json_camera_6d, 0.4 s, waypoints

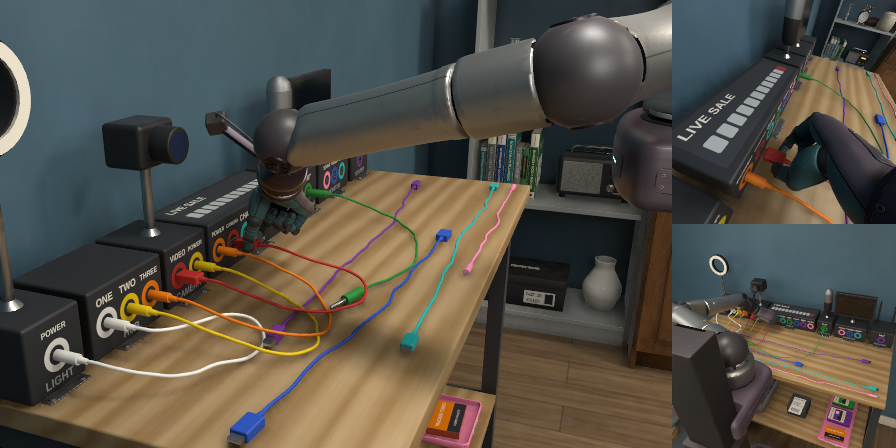R -120 22 1024, -41 80 44, 34 -32 89, 7, tips 16 32 124, 16 62 125, 7 45 62, -10 43 56, -22 42 51. Base. Camera 1196, 0 -95 -32
{"arm": {"position": [-0.120, 0.022, 1.024], "rotation": [-0.845, -0.515, 0.141, 0.340, -0.317, 0.885], "gripper": 0.007, "thumb": [0.016, 0.032, 0.124], "index": [0.016, 0.062, 0.125], "middle": [0.007, 0.045, 0.062], "ring": [-0.010, 0.043, 0.056], "little": [-0.022, 0.042, 0.051]}, "base": [0.000, 0.000, 0.000]}

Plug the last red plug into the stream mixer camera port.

{"arm": {"position": [-0.127, 0.022, 1.026], "rotation": [-0.845, -0.516, 0.140, 0.340, -0.316, 0.886], "gripper": 0.000, "thumb": [0.016, 0.044, 0.120], "index": [0.018, 0.049, 0.121], "middle": [0.007, 0.045, 0.062], "ring": [-0.010, 0.043, 0.056], "little": [-0.022, 0.042, 0.051]}, "base": [0.000, 0.000, 0.000]}
